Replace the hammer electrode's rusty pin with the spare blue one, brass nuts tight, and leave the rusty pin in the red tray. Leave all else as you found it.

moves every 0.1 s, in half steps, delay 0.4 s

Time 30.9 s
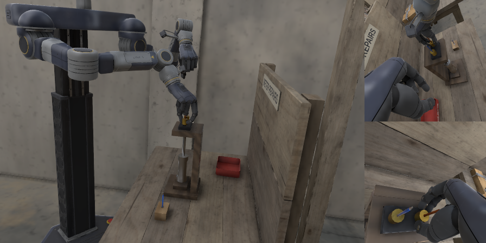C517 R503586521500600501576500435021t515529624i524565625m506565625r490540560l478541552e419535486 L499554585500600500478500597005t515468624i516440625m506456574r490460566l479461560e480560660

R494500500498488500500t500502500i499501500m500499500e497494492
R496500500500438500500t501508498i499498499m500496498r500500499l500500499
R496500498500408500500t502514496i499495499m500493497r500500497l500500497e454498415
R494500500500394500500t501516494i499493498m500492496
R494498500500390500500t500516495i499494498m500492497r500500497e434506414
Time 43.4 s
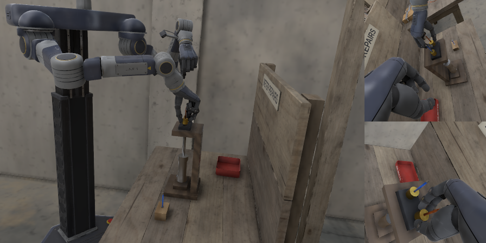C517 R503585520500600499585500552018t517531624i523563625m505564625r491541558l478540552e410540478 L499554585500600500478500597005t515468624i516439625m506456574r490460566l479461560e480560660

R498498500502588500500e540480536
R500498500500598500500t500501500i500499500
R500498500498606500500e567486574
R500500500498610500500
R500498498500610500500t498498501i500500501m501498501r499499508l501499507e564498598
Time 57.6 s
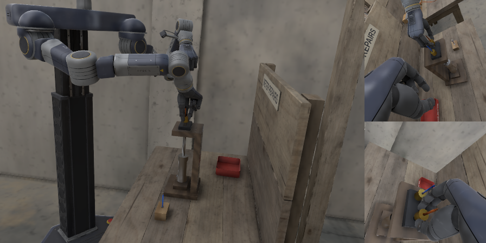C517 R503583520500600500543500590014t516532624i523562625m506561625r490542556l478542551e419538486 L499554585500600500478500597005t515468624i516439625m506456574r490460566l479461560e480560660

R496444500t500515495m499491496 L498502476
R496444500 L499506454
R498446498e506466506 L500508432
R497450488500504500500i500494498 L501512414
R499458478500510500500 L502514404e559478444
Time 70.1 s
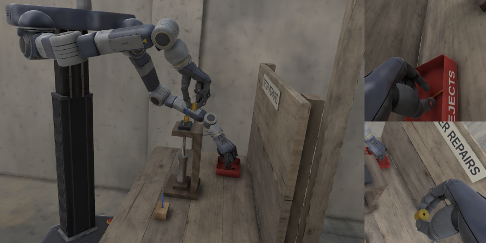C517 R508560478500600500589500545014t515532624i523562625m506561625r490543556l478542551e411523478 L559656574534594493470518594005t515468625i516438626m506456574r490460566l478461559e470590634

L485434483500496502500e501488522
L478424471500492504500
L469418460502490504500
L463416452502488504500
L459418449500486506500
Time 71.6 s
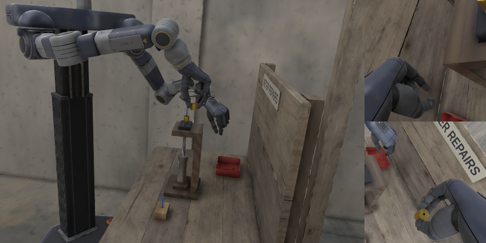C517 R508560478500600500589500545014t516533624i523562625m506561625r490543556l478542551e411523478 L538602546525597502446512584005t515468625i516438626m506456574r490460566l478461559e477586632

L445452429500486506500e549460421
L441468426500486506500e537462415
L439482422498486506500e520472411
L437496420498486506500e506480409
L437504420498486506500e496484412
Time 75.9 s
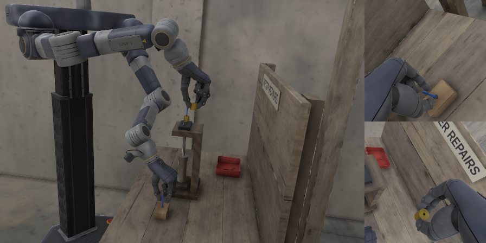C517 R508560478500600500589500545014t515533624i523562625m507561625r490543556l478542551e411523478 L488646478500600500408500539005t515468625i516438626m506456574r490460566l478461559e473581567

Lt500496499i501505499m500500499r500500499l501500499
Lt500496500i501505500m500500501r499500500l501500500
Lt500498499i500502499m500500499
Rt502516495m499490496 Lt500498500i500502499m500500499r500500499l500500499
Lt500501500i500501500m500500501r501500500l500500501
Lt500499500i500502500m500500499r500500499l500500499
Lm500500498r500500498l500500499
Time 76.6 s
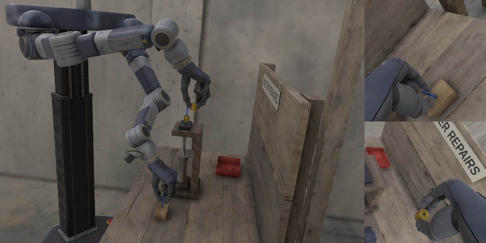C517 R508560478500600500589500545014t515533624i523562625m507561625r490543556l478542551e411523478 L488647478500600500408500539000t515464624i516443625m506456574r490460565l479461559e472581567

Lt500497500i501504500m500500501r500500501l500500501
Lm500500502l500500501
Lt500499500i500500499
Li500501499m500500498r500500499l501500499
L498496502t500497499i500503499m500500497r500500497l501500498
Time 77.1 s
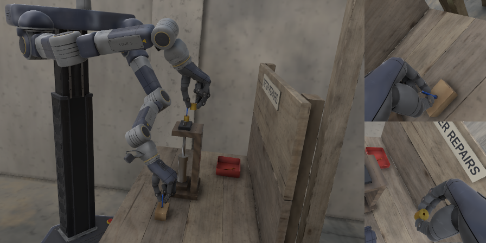C517 R508560478500600500589500545014t516532624i523562625m506561625r490543556l478542551e411523478 L488647478500600500408500539000t515463624i516445625m506456573r490460565l479461559e472581567

L498490502m500500497
L500480502m500500498l500500498
L500470502
L498462502500502502500r500499499e514488499
L498460502e514488497
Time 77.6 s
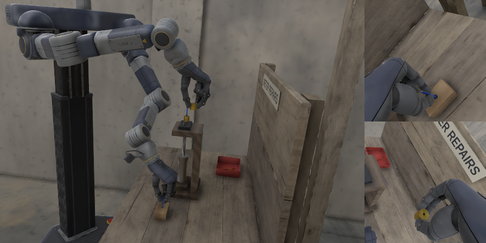C517 R508560478500600500589500545014t516532624i523562625m506561625r490543556l478542551e411523478 L488647478500600500408500539000t515463624i516446625m506456573r490460565l479461559e472581567

Rt500516495i500494498m499491497 L500468502500500500500e510492497
L498478502
L498486502
hold
hold
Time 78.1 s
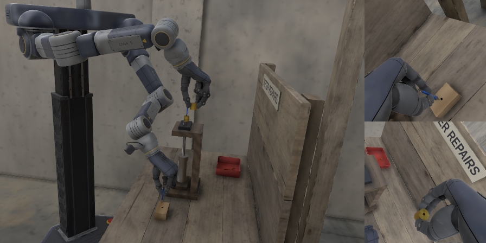C517 R508559478500600500589500545014t516532624i523562625m506561625r490543556l478542551e411523478 L488639478500600500408500540000t515463624i516447625m506456571r490459563l479461557e475579568

hold
L500488506500504500500
L503476512500508500500
L505462520500514500500
L510446527500520500500
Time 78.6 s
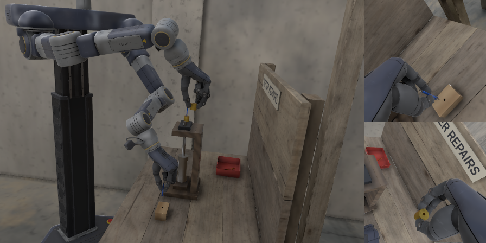C517 R508560478500600500589500545014t516533624i524562625m506561626r490543556l478542551e411523478 L488636478500600500408500540000t515463624i516447625m506456571r490459562l479461557e476579568

L512428537500526500500
L513418541500530500500e539496548
L515412543500534500500
L517410543502534500500
L517412543502532500500
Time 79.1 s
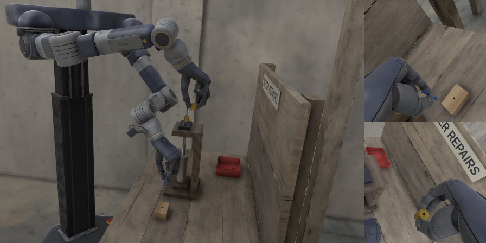C517 R508560478500600500589500545014t516533624i524562625m506561626r490543556l478542551e411523478 L490625483500600500414500551000t515463624i516447625m506456571r490459562l479461557e480580574

L515412543500532500500e536476534
L515412543500534502500e536470532
Rt499516495m500490496 L517410545502534502500e534468528
L517414547500532500500e532468528
L517420549500532500500
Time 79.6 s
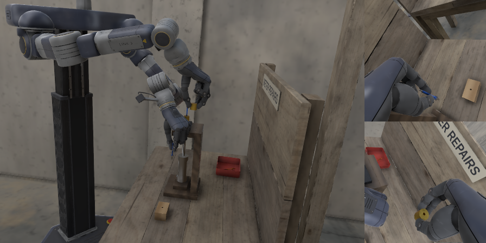C517 R508560478500600500589500545014t516533624i524562625m506561626r490543556l478542551e411523478 L494604494500600500432500573000t515463624i516447625m506456571r490459562l479461557e489578587

L520428555500532500500
L520440557500530500500
L517464553502524500500
L513484543502518500500
L508502528500510502500
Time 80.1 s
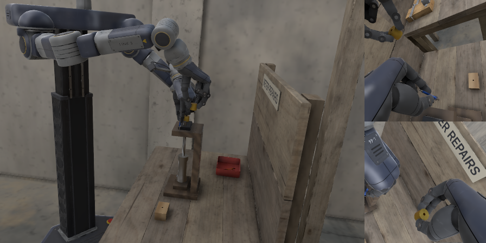C517 R508560478500600500589500545014t515533624i524562625m506561626r490543556l478542551e411523478 L499579508500600500461500592000t515463624i516447625m506456571r490459562l479461557e498571596

L503512512500506502500
L500514504
L498510502
L496506500
Lt501497499
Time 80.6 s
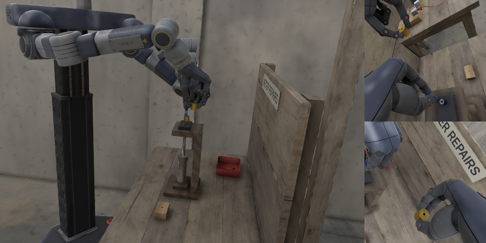C517 R508560478500600500589500545014t515533624i524562625m506561626r490543556l478542551e411523478 L504573519500600500477500597000t515463624i516447625m506456571r490459562l479461557e500569605

hold
hold
hold
hold
hold
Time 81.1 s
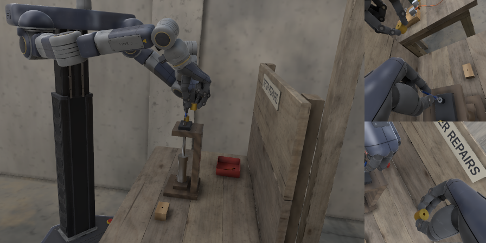C517 R508560478500600500589500545014t515533624i524562625m506561626r490543556l478542551e411523478 L504575519500600500478500598000t515462624i516447625m506456571r490459562l479461557e499571606

L496498500
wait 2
Rt501516495i498493498m500490495
hold
L498502500
L500504500
L500506502
L498508502
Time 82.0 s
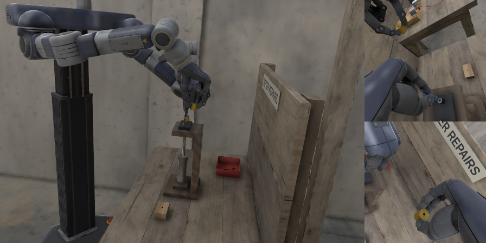C517 R508560478500600500589500545014t515532624i523562625m506561626r490543556l478542551e411523478 L503575519500600500478500598000t515462624i516447625m506456571r490459562l479461557e499571606

hold
hold
hold
L496504502
L496508502
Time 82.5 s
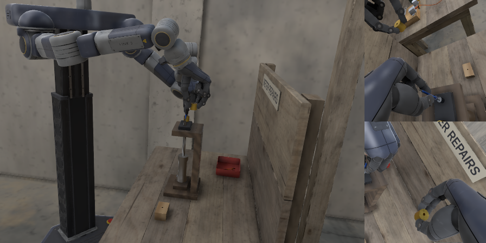C517 R508560478500600500589500545014t516532624i523561625m506561625r490543556l478542551e411523478 L504577519500600500478500598000t515462624i516447625m506456571r490459562l479461557e498572606

L496510504
L498508504t500498500i500502499
L498504504t500499500i500501500
Lt500501500i500499500
Lt500502500i500498500
Lt500504500i499497500
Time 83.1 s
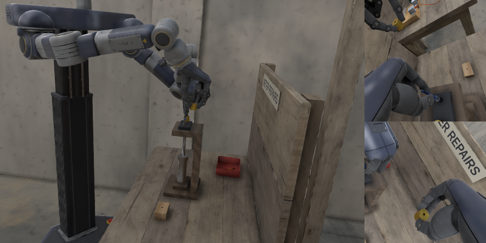C517 R508560478500600500589500545014t516532624i523561625m506561625r490543556l478542551e411523478 L504578520500600500478500598000t515462624i516447625m506456571r490459562l479461557e497573607

Lt500504500i499496500
Lt500502500i499494500m500500501r500500501l500500501
Lt500501500m500500502r500500502l500500502
Lm500500502
Lm500500502r500500502l500500502
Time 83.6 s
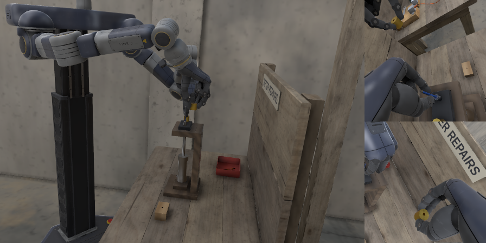C517 R508560478500600500589500545014t516532624i523561625m506561625r490543556l478542551e411523478 L504579520500600500478500598000t515465624i516445625m506456571r490459562l479461557e497574608

hold
Lt500501500m500500501r500501501
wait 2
L496492500e508490499
L496482500
L498468500
L498456502
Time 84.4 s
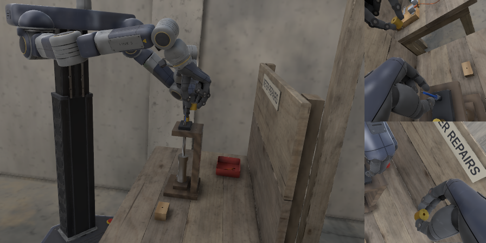C517 R508560478500600500589500545014t516532624i523561625m506561625r490543556l478542551e411523478 L504579520500600500478500598005t515468624i515439625m506456574r491460566l478461559e497574608

L497448508
R496498502 L495446516
R495498512 L494452534
R494498526 L494460557
R491500547 L493472581
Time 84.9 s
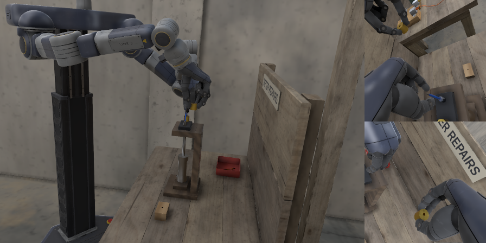C517 R508560478500600500589500545014t516532624i523561625m506561625r490543556l478542551e411523478 L504573520500600500478500598005t515468624i515439625m506456574r491460566l478461559e500569606

R488500567 L492480595e495498572
R488502587 L491484603500500500500e495482603
R486502597 L491486605e488470619
R486502601 L491486605e473474616
R488502599 L491486605e461478609
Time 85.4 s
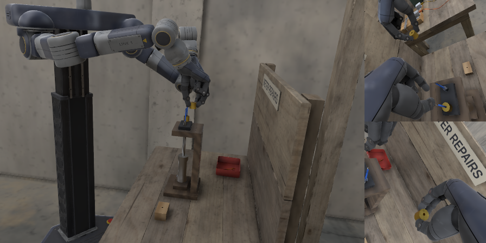C517 R507560483500600500589500545014t516532624i523561625m506561625r490543556l478542551e410524476 L503561532500600500478500598005t515468624i515439625m506456574r491460566l478461559e502566611

R487508585 L491486603e448480603
R488514567 L490486601e440484594
R493518543 L492486589e444498566
R494520524 L493488575e455508541
R497516510 L495492552
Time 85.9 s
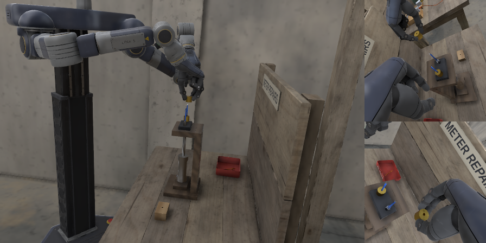C517 R504561509500600500589500545014t516532624i523561625m507561625r490543556l478542551e409524476 L501558561500600500478500598005t515468624i515439625m506456574r491460566l478461559e496560641

R496512502 L496496532
L497496514
L496498504
hold
hold
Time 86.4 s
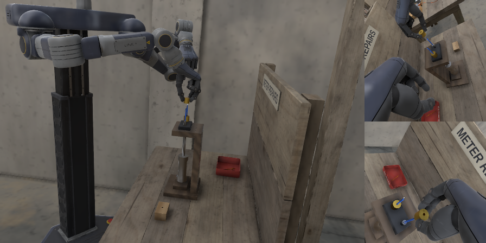C517 R503565520500600500589500545014t516532624i523561625m507561625r490543556l478542551e410525477 L499555583500600500478500598005t515468624i515439625m506456574r491460566l478461559e482560658

R496500500
R496504500
R496512498
R496518498500502498500
R498522500
R498522500500500500500
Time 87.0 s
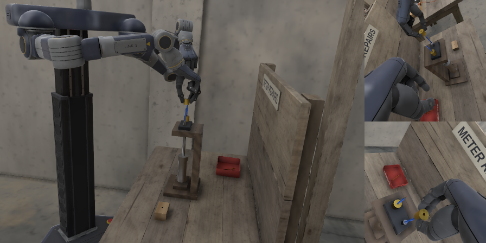C517 R503566520500600500589500545014t516532624i523561625m507561625r490543556l478542551e410526476 L499555585500600500478500598005t515468624i515439625m506456574r491460566l478461559e481561659

R496516500
R496510500
hold
hold
hold
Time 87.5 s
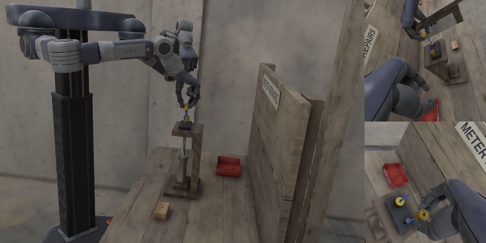C517 R503572520500600500590500544014t516532624i523561625m507561625r490543556l478542551e409529476 L499555585500600500478500598005t515468624i515439625m506456574r491460566l478461559e481561659

hold
hold
R498498498
hold
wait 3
R496500500
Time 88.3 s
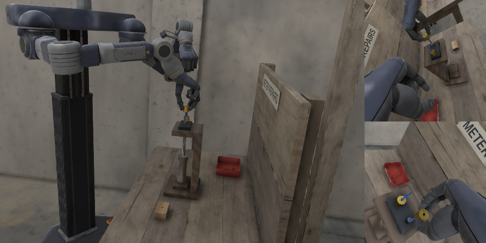C517 R503573520500600500590500544014t516532624i523561625m507561625r490543556l478542551e409530476 L499555585500600500478500598005t515468624i515439625m506456574r491460566l478461559e481561659

R496506500e500498500
R496508500
R496504500
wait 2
R496502500
R496506500
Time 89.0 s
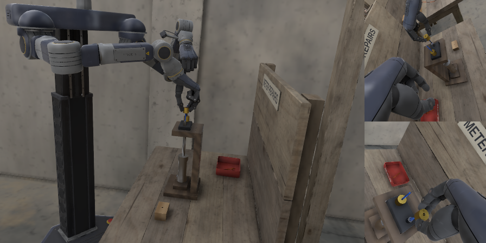C517 R503575520500600500590500544014t516532624i523561625m507561625r490543556l478542551e409530476 L499555585500600500478500598005t515468624i515439625m506456574r491460566l478461559e481561659

R496514500
R496520500
R496524500
R498524500
R496524500
R496522500
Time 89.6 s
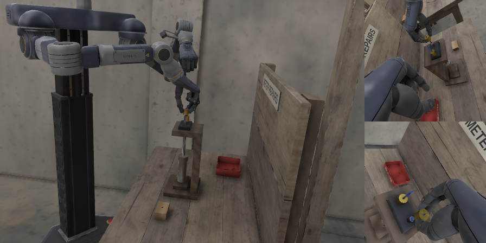C517 R503577520500600500590500544014t516532624i523561625m507561625r490543556l478542551e409531476 L499555585500600500478500598005t515468624i515439625m506456574r491460566l478461559e481561659

R496516500
R498508500500504500500
R498502500500526500500e500482498
R496498502500552500500i500494498
R496500502498568500500e506498506
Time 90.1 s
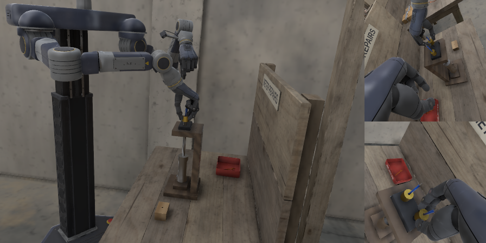C517 R503583520500600500590500544014t516532624i523561625m507561625r490543556l478542551e409535476 L499555585500600500478500598005t515468624i515439625m506456574r491460566l478461559e481561659

R498498502500576500500t501511497i500498499m499493497e521518519
R498498502500586500500t501512496i499498499m499492497
R500498502500594500500t501514495i499497499m499491496
R500498502500598498500t502516495i499495499
R500498500500598500500t502517495m500490496e561494570
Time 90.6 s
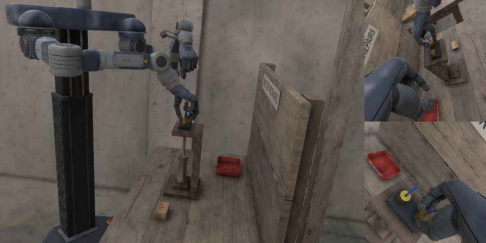C517 R503585520500600500599500513014t515532624i524561625m507561625r490543556l478542551e409533476 L499555585500600500478500598005t515468624i515439625m506456574r491460566l478461559e480561659

R500498500500598500500
R498498500498598500500t502516495m500491496e560488590
R498498500500590500500t501508498i500499499m500496498
R498498500500576500500t500499500i500501500m499500500
R496498500500550502500t500498500i500502500m499501500
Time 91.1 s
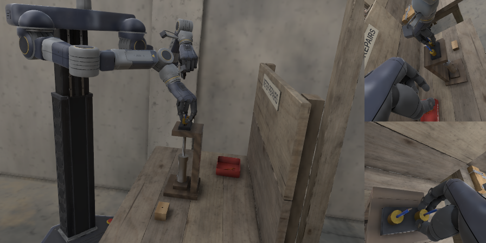C517 R503585520500600501574500432014t515532624i523560625m506561625r490543556l478542551e421533489 L499554585500600500478500598005t515468624i515439625m506456574r491460566l478461559e480561659

Rt500497500i500504501m500502500
Ri500503500m500502499
R496498500500500500500
Rm500502500r500499501l500499501
R496500502i500501500r500500503
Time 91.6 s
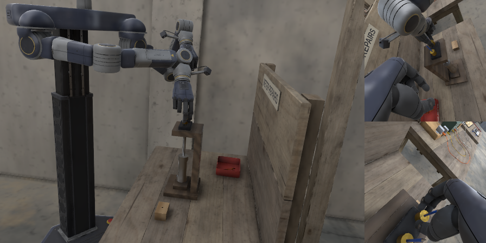C517 R504585520501600500509500400017t515530624i523561625m506563626r490543556l478542551e432532509 L499555585500600500478500598005t515468624i515439625m506456574r491460566l478461559e481561659

R496500502500482500500i500502501r500499504l501498505e493494482
R496500500500452500500r500498507l501499504
R496498498500424500500l501498504e467492426
R494500498502404500500r500499504l501498503
R494498500502394500500r500500502e442496409
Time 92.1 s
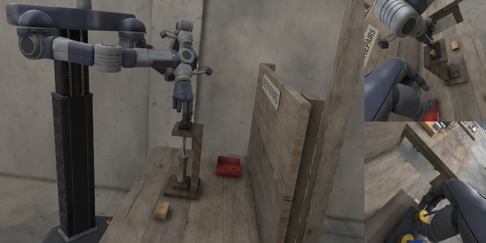C517 R504585520500600500508500400021t515528624i523564625m506565625r490542557l478541551e433532509 L499555585500600500478500598005t515468624i515439625m506456574r491460566l478461559e481561659

R496496502500392500500r500500502l500500502
R496496502500396500500
R496498502502406500500e447506447
R496498500502412498500l500501501
R498498498502416498500e470516476
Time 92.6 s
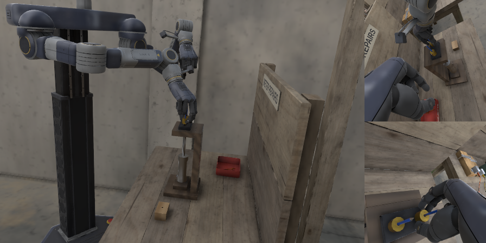C517 R503585520500600500573500431022t515528624i523566626m506566626r490540565l479538557e422530489 L499555585500600500478500598005t515468624i515439625m506456574r491460566l478461559e481561659

R498498498502420500500
R498496498500422500500
R498498498500420498500
R496500498500418498500t500501500i500499500m500499500
R496500500500420500500t500505500i500494500m500495500e536508538
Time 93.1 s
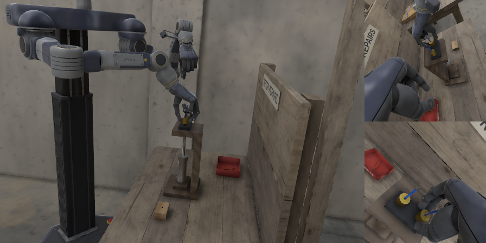C517 R503585521500600500599500513022t515528624i523566626m506566626r490540566l478539559e409533476 L499555585500600500478500598005t515468624i515439625m506456574r491460566l478461559e481561659

R496500500500426500500
R498498500500466498500t500505500i500495500m500495500
R496498502498524498500t500504499i500498499m500498499
R496498500498562500500t501511496i499496498m500496497r500500498l500500498
R496500498500574500500t502517494i499494497m500493496r500500497l501500497e464488464
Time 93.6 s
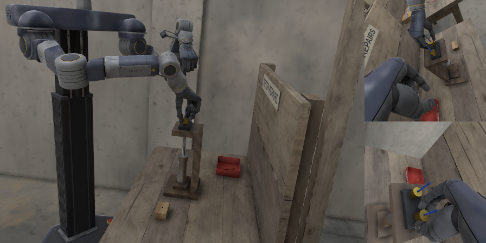C517 R503585520500600500564500577020t515530624i524564626m506564626r490540566l478539559e414540481 L499554585500600500478500598005t515468624i515439625m506456574r491460566l478461559e481561659

R498498500500578498500t503517494m500492496
R498498502500578498500i499493498m500491497r500500497l501501497
R498498504502576500500r500500497e498486496
R498498502502576500500i498492498l500500498e513498509
R498498502502582500500r500500497l500500498
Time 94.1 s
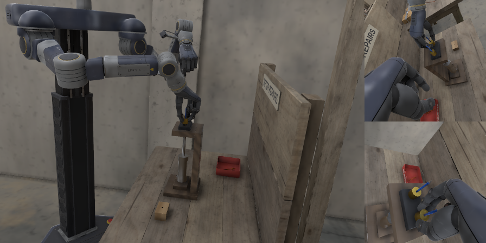C517 R503585520500600500578500562013t514533624i524560625m506562625r490540564l478539558e411539478 L499554585500600500478500598005t515468624i515439625m506456574r491460566l478461559e481561659

R498498502500590500500
R500498502500598500500r500501497l500501498
R500498500500604500500e562492566
R500498500500610500500
R500498500500612502500r500501499l500501499e566492596
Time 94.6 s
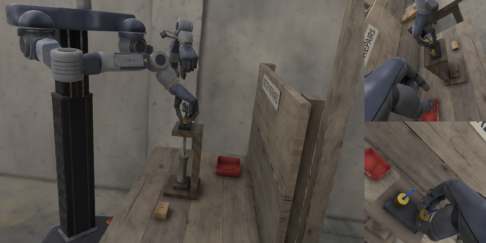C517 R503585521500600500600500494013t514533624i524560625m506561625r490540560l479540554e411535478 L499555585500600500478500598005t515468624i515439625m506456574r491460566l478461559e481561659

R498498498500602502500t502509498i499497499m500496499
R498498498498586502500t501500500i500501500m500501500r500500501l500500501
R496498500t501499500i500502500m500502500r500499501l500499501
R494498500500484500500t501498500i500504500m500503500
R494500498502434500500t501498500i500504500m500502500e470498434
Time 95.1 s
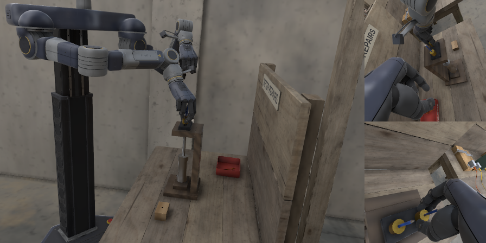C517 R504585521501600501550500414013t514532624i523559625m506561625r490541557l478541552e426533496 L499555585500600500478500598005t515468624i515439625m506456574r491460566l478461559e481561659

R494500498500406502500
R492498501500394502500i500502500m500501499e442496409
R494500502500392500500e437502416
R496498502500394500500m500501500
R496498502502400500500i500501500r500500502l500500502e444506445
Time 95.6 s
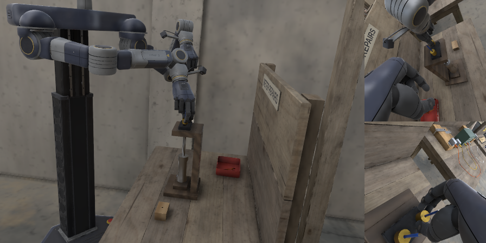C517 R504585520501600500538500407019t514529624i523562625m506564626r490541558l478541553e428533500 L499555585500600500478500598005t515468624i515439625m506456574r491460566l478461559e481560659

R496498500502408500500l500500503
R496498500502416500500r500501504l501499503e473514478
R496500500502420500500r500500504l500500502
R498498498500420498500l500500502
R498498498500420498500l500500502
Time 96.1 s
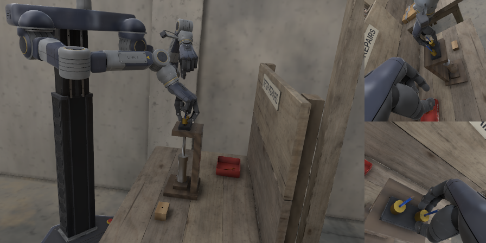C517 R503585521500600499598500481022t515528624i523565625m506566625r490540559l478540553e413534479 L499555585500600500478500598005t515468624i515439625m506456574r491460566l478461559e481561659

R496498500500420500500m500499500r500500503l501499503
R496498500500420500500t501505500i500496500m500495500e538504538
R496500500500424500500m500495500
R496498500500466498500i500496500m500495500
R496498502500524498500t500501499i500501500m500499499
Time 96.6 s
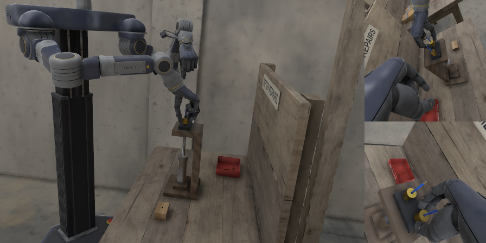C517 R503585520500600500584500555022t514528624i523565625m506566625r490540563l478540557e410540478 L499555585500600500478500598005t515468624i515439625m506456574r491460566l478461559e481561659

R496500498498562500500t500508497i500498499m500497498r500500499l500500499
R496500500500576500500t501515495i499495498m500495497r500500497l500500497e462488462
R496498502500580498500t502517495i499492497m500493497
R498498504500580500500r499500497l501501497
R500498504502580500500r499500497l501501498e502478498
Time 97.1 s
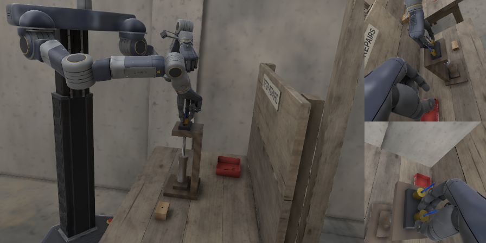C517 R503585521500600500558500581016t515530625i524562625m506561626r491540566l479539559e415541483 L499555585500600500478500598005t515468624i515439625m506456574r491460566l478461559e481561659

R498498504502580500500t504515495l501501498
R498498504500584500500r500500497l500500498
R498498502500588500500l500500498
R500498502500594500500e551484549
R500498502500604500500t505515495r500501497l500501498
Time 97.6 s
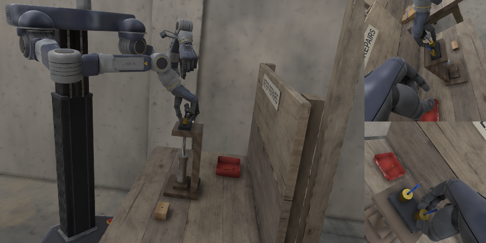C517 R503585520500600500598500521013t513533624i524561624m506561625r490540562l479540555e409536476 L499554585500600500478500598005t515468624i515439625m506456574r491460566l478461559e481561659

R500498502500610500500e570492586
R502496500498612500500t504514496
R500496500498600500500t502507498i499497499m500497499r500500501
R500498500500584500500t500501500i500501500m500501500l500499501e544498587
R498498500500538500500t500499500i500502500m500502500
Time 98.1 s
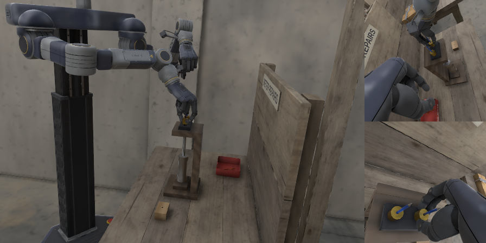C517 R503585520500600501580500440013t514533624i524561624m506561625r490541559l478540553e420532487 L499554585500600500478500598005t515468624i515439625m506456574r491460566l478461559e480561659

R498496500500478502500t501499500i500503500m500502500
R496498498500432502500
R494500498500406500500i501500500e452496413
R492500501500394500500i500499500
R492498503500390500500i500499500
